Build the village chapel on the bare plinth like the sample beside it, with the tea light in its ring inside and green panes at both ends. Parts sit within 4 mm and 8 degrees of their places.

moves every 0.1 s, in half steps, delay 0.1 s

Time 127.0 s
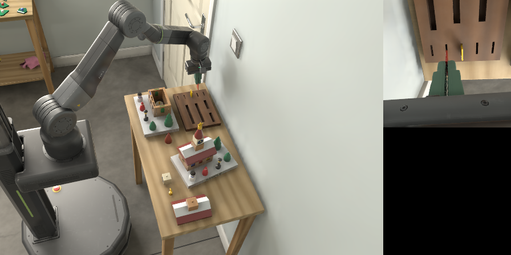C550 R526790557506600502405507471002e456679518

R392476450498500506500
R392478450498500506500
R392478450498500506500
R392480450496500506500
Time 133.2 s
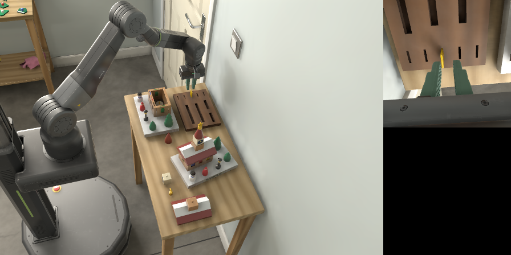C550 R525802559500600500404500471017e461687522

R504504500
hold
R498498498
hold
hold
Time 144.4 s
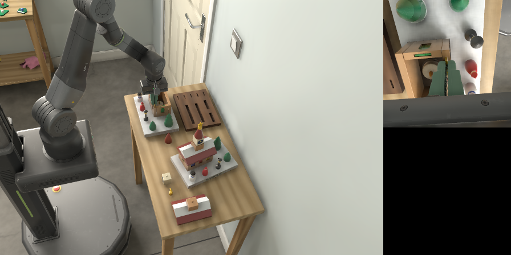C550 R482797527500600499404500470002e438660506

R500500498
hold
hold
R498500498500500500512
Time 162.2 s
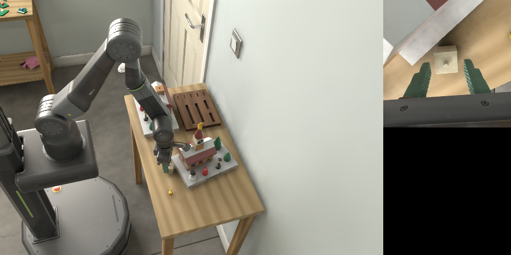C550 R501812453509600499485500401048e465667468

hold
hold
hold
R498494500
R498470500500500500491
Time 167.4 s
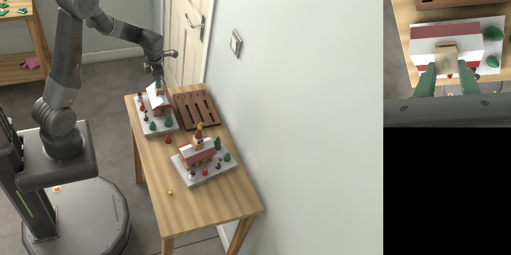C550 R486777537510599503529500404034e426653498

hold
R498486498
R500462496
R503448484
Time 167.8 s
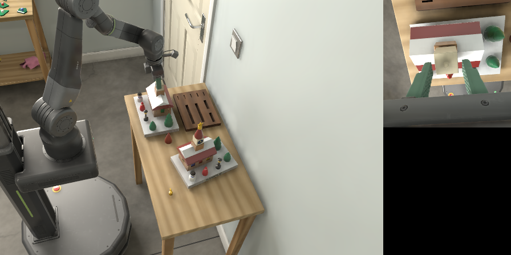C550 R486776537510600503529500404043e426653497

R511454461500500502500
R517478436498500502500
R526516418498500504500
R529544407498500506500
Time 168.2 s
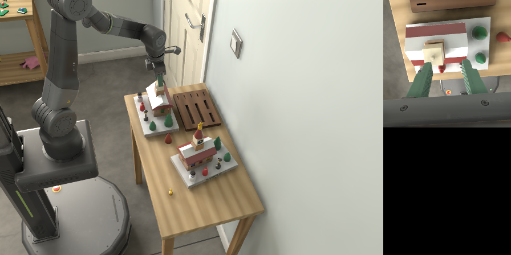C550 R489768527508600503529500404043e424650489

R529558403496500506500
R527562404496500506500
R527566408498500506500
R525570414498500504500
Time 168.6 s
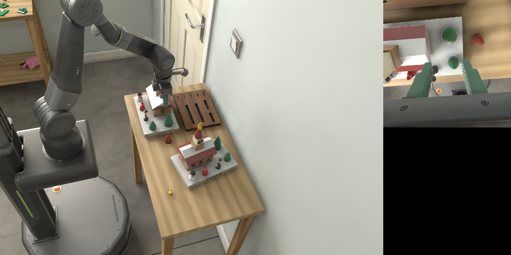C550 R495781507503600501529500404043e437654488

R522576424498500504500
R516574443
R507562467498500500500
R501542486
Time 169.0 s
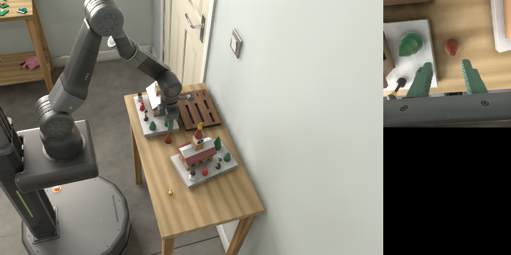C550 R500797492500600501529501404043e452661488

R500518496
hold
hold
hold
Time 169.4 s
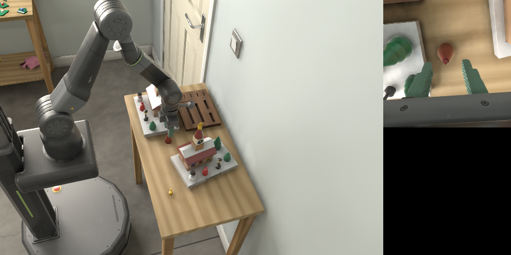C550 R500801491500600500529500404043e453662488

hold
hold
R498498502
hold
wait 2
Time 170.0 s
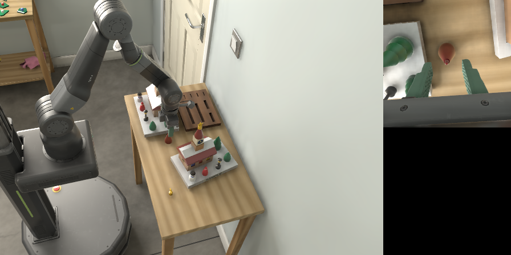C550 R500801491500600500529500404043e453662489

R498524500
R496552500
R496564500
R498562500
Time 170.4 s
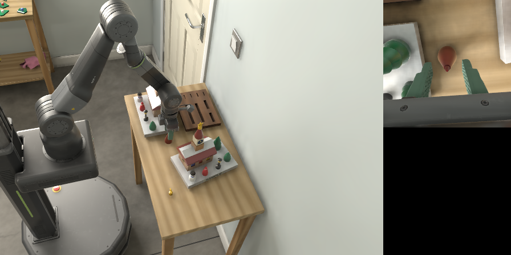C550 R500810492500600500529500404043e460668492

R498550498
R498532498500500500483
R498514498
hold
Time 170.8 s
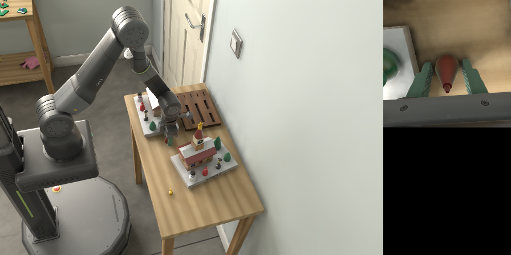C550 R500818492500600500529500404043e466674494

hold
hold
hold
R498494500500500500492
R498468500
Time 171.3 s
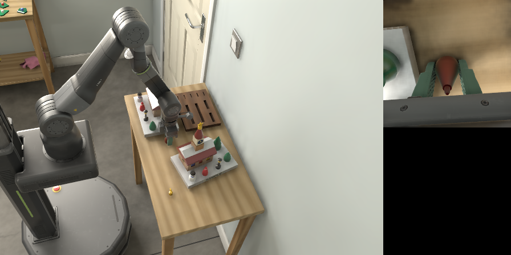C550 R500818491500600500529500404033e466674494

R498436502
R495408514
R490392531
R484390553
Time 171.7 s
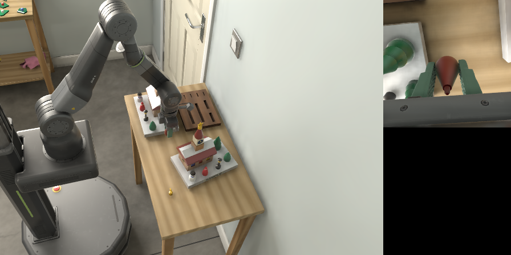C550 R499800495500600500529500404033e451662490

R480398574
R477410588
R473418594
R473420594
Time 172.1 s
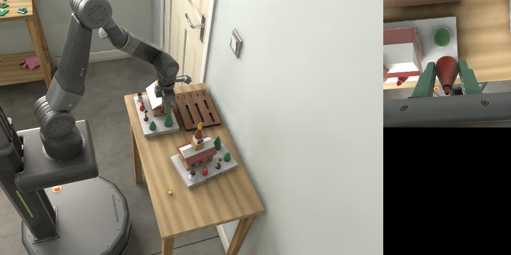C550 R494779514500600499529499404033e434653491

R473424594
R475438592
R476458584502498500500
R482494558
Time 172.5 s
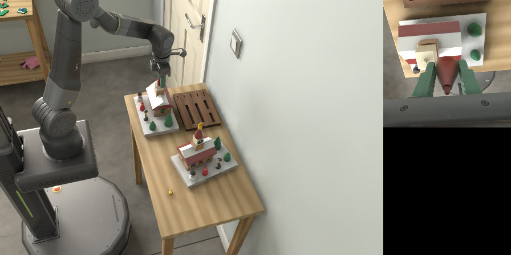C550 R489766534500600500530500405033e426651494

R490522531
R497522512
hold
hold
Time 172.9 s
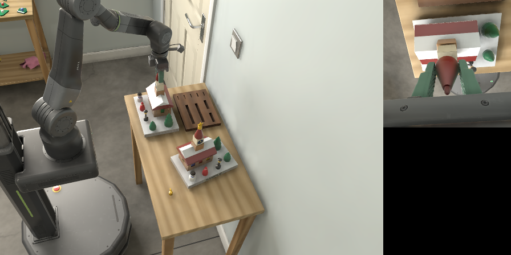C550 R487769538500600500530500405033e427653497

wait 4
R500498496
hold
hold
hold
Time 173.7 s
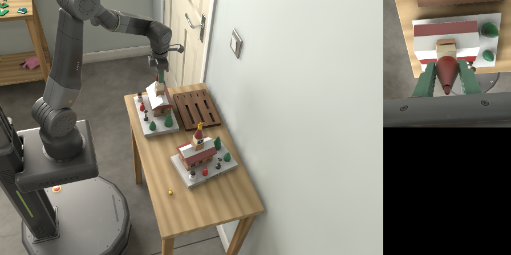C550 R488769538500600500530500405033e427653497

R498504498
R500508498
R500510500
R500508498
R498506498
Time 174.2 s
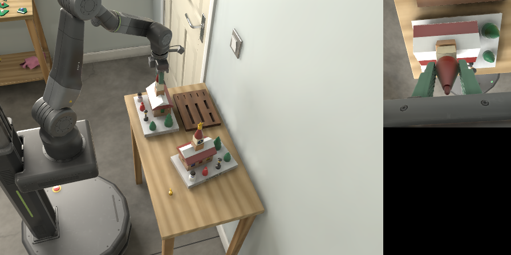C550 R488771538500600500530500405033e428654498

R498506498
R498510498
R498512498
R498508498
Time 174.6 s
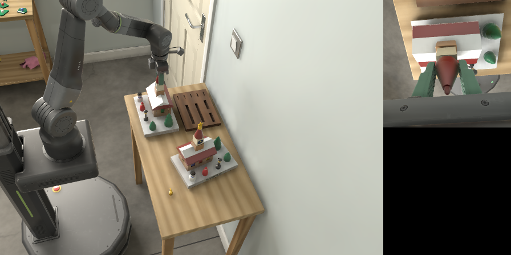C550 R488773538500600500530500405033e429654499

hold
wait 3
R500498498500500500512
hold
hold
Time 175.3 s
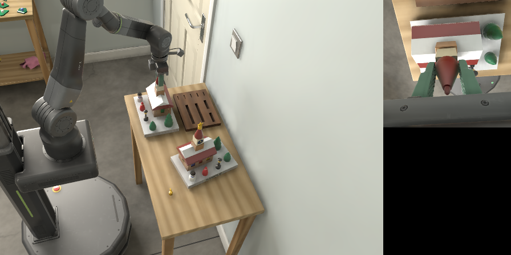C550 R488774538500600500530500405033e430654499

hold
hold
hold
R498492498
R498466498
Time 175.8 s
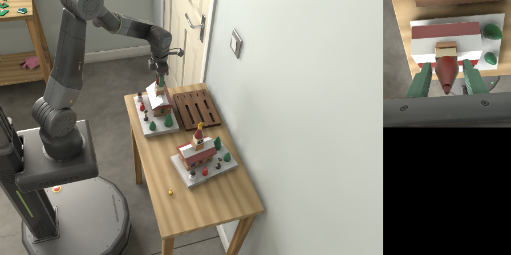C550 R488773538500600500530500405045e429654499

R500436498
R500406498500498500500
R499396492500496500487
R502410474500490500500
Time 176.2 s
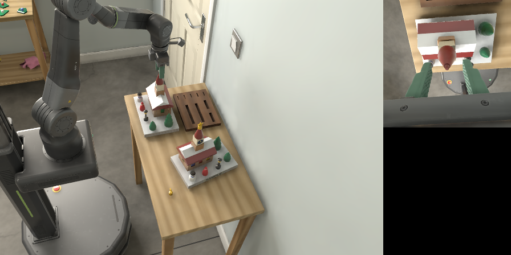C550 R488755538500600500531500405045e422650491

R506442449500482500500
R510486423500474500500
R513524403500470500500
R516548394498464500500
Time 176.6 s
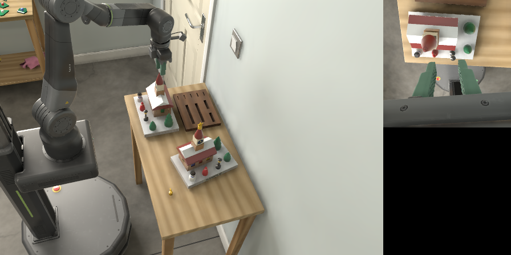C550 R490751522500600501548500412032e419647483

R516558394498460500500
R514560397500456500500
R514560395500452500500
R514560395498450498500
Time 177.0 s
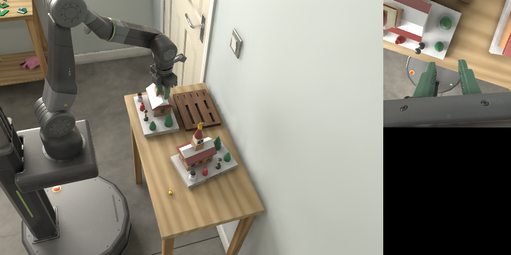C550 R494764499500600501574501433032e424648479

R514560397498450498500
R514560397500450500500
R516560396500450500500
R516560394498450498500
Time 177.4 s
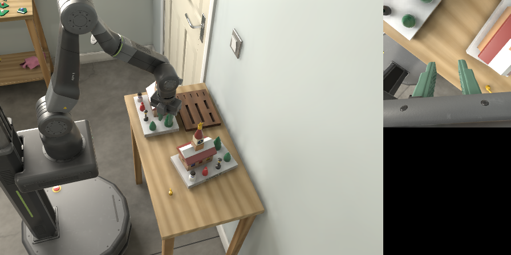C550 R497777476499600501594501465032e435650474

R514560395498450498500
R514560397498452500500
R516560396498456500500
R516560396500458498500
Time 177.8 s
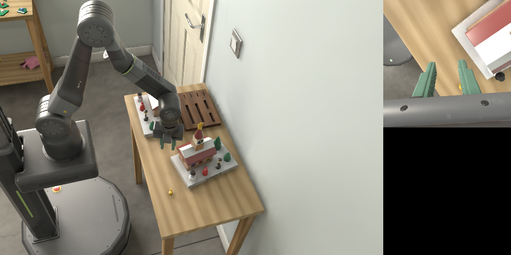C550 R500789456499600500600501497032e445655469

R514560397500462498500
R514558401498468498500
R513552409498474500500
R511540429498482500500
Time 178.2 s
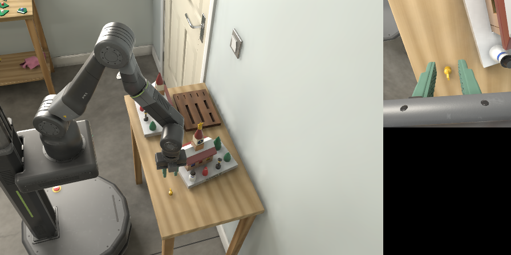C550 R504803432499600501597500525032e462665454

R506528451498490498500
R502512478
R502502494500498498500
hold
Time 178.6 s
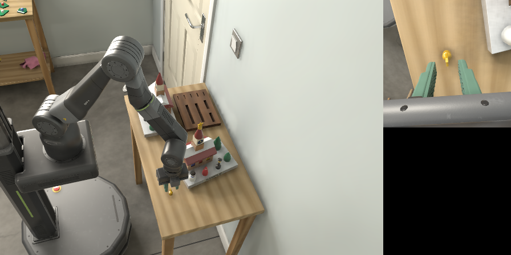C550 R505807425500600500595500530032e465669449

R498498502
hold
hold
R496498504
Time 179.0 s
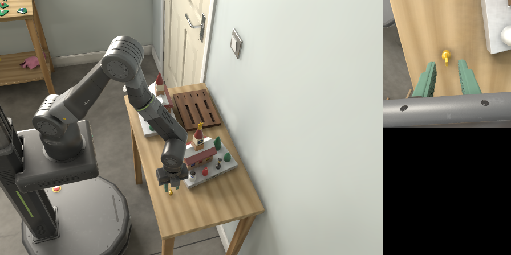C550 R505807425500600500595500530032e465669449

hold
hold
R498502502
R498526502
